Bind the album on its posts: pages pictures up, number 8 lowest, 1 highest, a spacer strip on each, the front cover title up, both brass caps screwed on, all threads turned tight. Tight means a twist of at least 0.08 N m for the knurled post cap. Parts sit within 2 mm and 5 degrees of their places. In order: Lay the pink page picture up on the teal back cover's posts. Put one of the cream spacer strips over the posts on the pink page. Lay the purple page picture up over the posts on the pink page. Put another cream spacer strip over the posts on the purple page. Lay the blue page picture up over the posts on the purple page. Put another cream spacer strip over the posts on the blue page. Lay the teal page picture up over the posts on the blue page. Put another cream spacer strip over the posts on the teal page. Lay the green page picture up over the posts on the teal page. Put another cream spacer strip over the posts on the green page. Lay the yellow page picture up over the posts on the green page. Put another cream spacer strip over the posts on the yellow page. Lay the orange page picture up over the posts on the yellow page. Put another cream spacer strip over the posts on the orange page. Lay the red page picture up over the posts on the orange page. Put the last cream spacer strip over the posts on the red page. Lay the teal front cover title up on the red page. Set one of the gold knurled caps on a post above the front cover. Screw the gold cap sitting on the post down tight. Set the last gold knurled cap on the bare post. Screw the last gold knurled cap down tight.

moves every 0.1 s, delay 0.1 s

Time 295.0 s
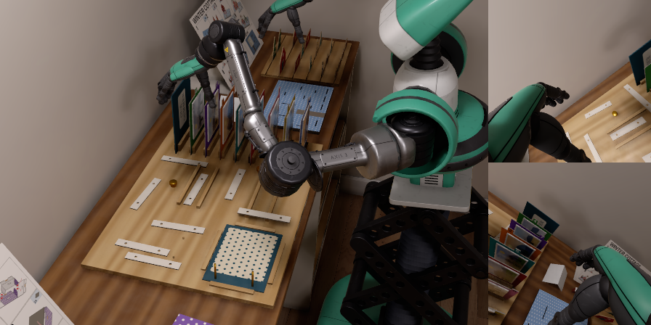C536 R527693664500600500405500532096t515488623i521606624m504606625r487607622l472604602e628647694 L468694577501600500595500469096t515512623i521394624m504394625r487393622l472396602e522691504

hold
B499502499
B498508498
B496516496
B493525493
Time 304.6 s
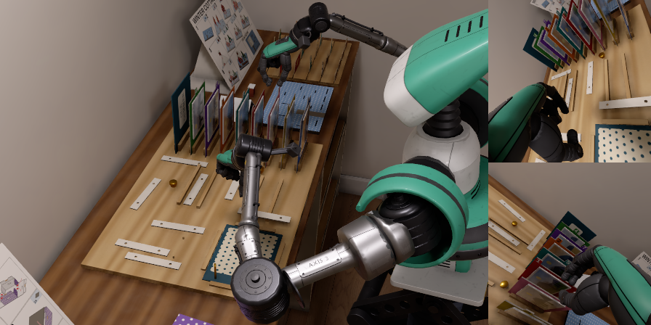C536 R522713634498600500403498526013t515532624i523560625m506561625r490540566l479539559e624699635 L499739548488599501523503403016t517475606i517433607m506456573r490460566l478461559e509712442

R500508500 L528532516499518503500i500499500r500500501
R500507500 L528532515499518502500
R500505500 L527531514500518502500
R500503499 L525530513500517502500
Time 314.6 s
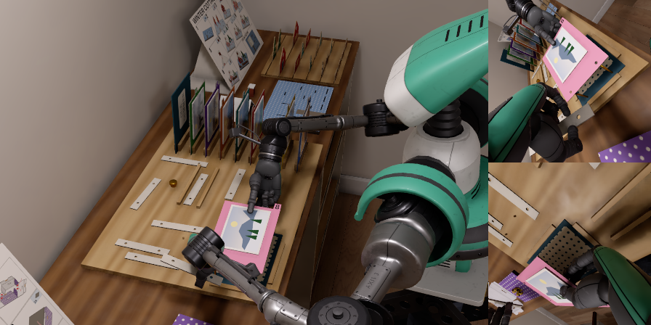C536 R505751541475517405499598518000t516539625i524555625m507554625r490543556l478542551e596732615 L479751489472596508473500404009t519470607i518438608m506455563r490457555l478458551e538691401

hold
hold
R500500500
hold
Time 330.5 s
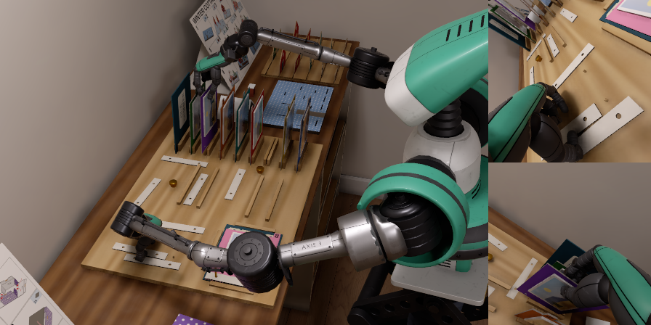C536 R475725635495600492404497528000t515539625i523555625m506554626r490543556l478542551e583696622 L442775532485599505471500404019t516478606i517430608m507457574r490460566l478460559e507715463

R490483453483501503500e495500496 L500494499
R495477457484503501500e495495497 L500488500t501501501
R502467465486506497500 L500484501t500498500
R508462471487508494500 L501484500
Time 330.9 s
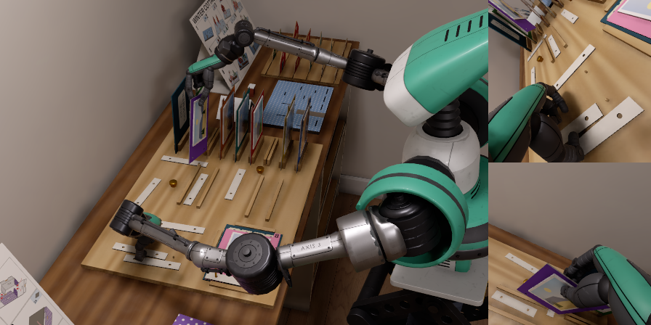C536 R470718616491595470405500530000t515539625i523555625m506554626r490543556l478542551e580696620 L442773532485599505471500404021t517479607i517430608m507457574r490460566l479461559e507715462

R512465474488509491500 L501486500t500498499
R513477476488510490500 L500490500
R512491477488510489500 L500494500
R512501477487510489500 Lt500499500
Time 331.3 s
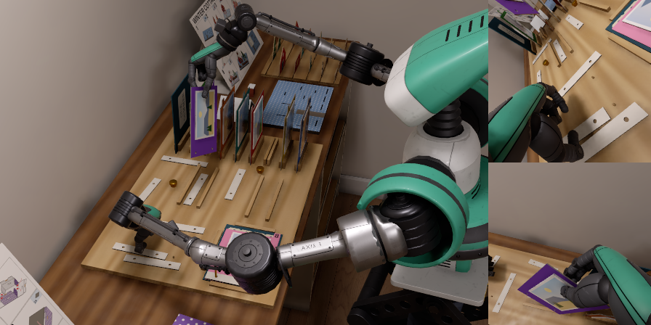C536 R475704604495589454410516541000t515539625i523555625m506554626r490543556l478542551e578691619 L442767532485599505471500404019t517477607i517430608m507457574r490460566l479461559e506713460

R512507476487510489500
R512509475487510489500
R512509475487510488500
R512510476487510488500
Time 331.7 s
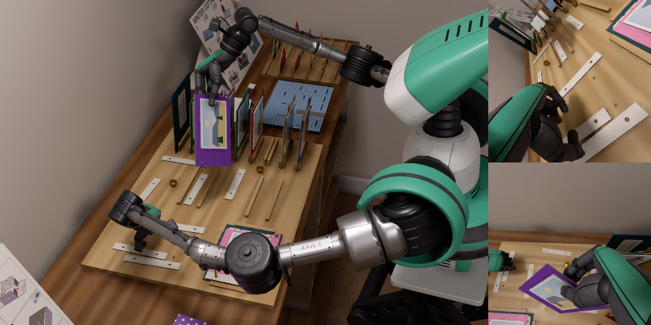C536 R480706593500579439421538548000t515539625i523555625m506554626r490543556l478542551e578693619 L442767532485599505471500404018t517476607i517430608m507457574r490460566l479461559e506713460

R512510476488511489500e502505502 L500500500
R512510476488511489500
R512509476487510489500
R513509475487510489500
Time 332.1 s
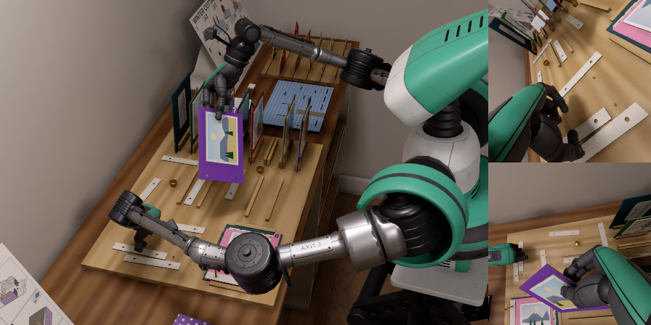C536 R484710582501567426437558551000t515539625i523555625m506554626r490543556l478542551e578696619 L442767532485599505471500404018t517476607i517430608m507457574r490460566l479461559e506713460

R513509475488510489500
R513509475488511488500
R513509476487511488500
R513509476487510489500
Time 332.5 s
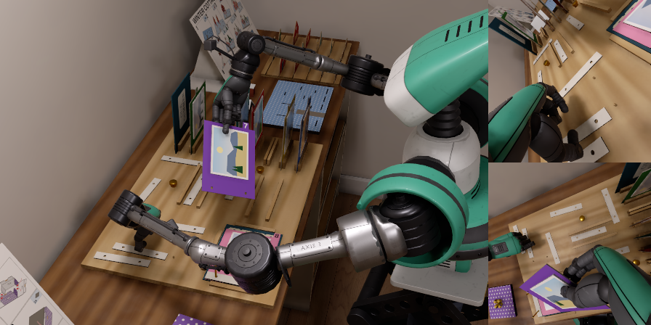C536 R489713572498553415455576548000t515539625i523555625m506554626r490543556l478542551e579701619 L442767532485599505471500404018t517476607i517430608m507457574r490460566l479461559e506713460

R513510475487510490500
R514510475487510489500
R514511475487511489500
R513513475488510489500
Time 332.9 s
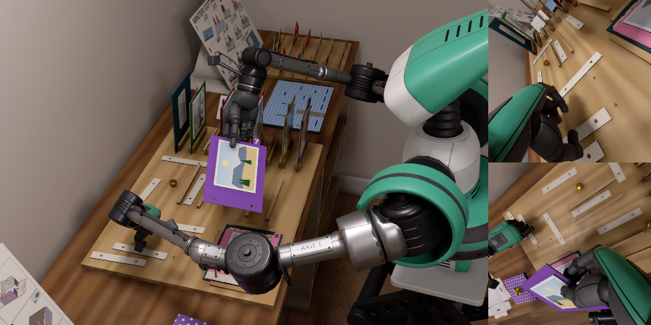C536 R495717561491537407474589538000t515539625i523555625m506554626r490543556l478542551e582707620 L442767532485599505471500404018t517476607i517430608m507457574r490460566l479461559e506713460

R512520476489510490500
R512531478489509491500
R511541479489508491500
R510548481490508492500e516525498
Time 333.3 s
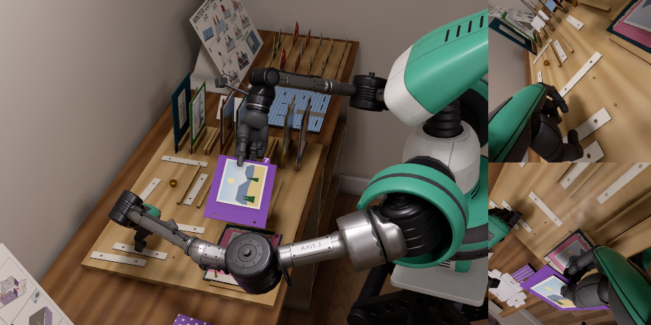C536 R499725551482523404492597525000t515539625i523555625m506554626r490543556l478542551e586715620 L442767532485599505471500404018t517476607i517430608m507457574r490460566l479461559e506713460

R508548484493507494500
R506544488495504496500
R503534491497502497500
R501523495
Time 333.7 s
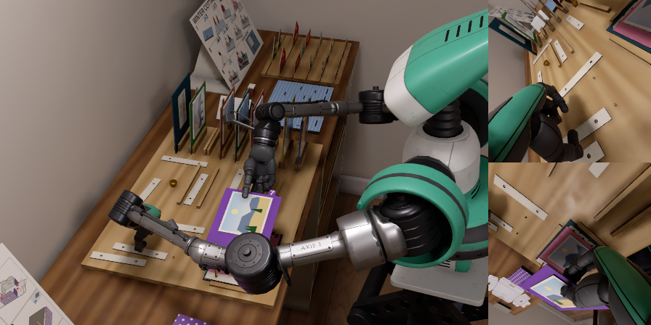C536 R502744544475514404503599514000t515539625i523555625m506554626r490543556l478542551e592725618 L442767532485599505471500404018t517476607i517430608m507457574r490460566l479461559e506713460

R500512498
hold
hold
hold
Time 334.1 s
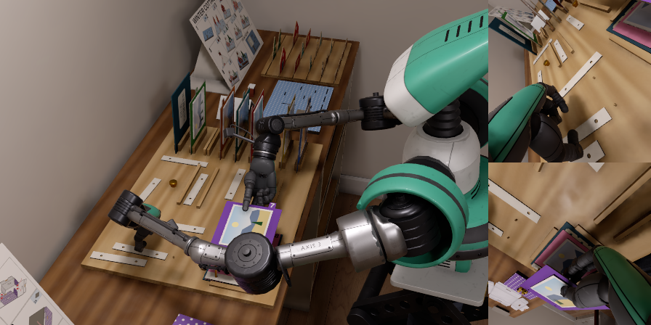C536 R502750543474514404505599513000t515539625i523555625m506554626r490543556l478542551e593728617 L442767532485599505471500404018t517476607i517430608m507457574r490460566l479461559e506713460

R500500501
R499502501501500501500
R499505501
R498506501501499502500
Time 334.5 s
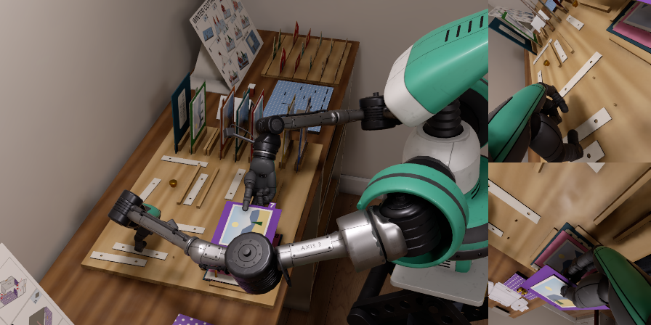C536 R502751543474514404504599514000t515539625i523555625m506554626r490543556l478542551e593728617 L442767532485599505471500404018t517476607i517430608m507457574r490460566l479461559e506713460

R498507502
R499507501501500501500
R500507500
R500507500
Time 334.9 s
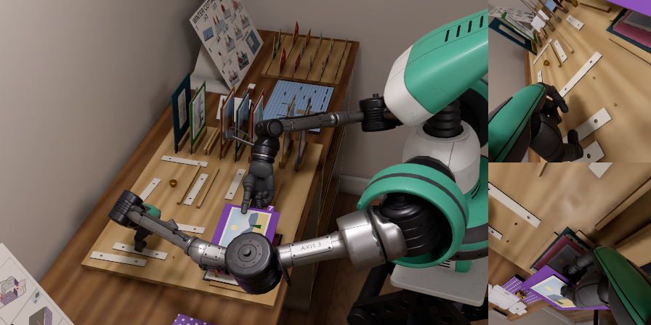C536 R501754543475515404502599515000t515539625i523555625m506554626r490543556l478542551e593728616 L442767532485599505471500404018t517476607i517430608m507457574r490460566l479461559e506713460

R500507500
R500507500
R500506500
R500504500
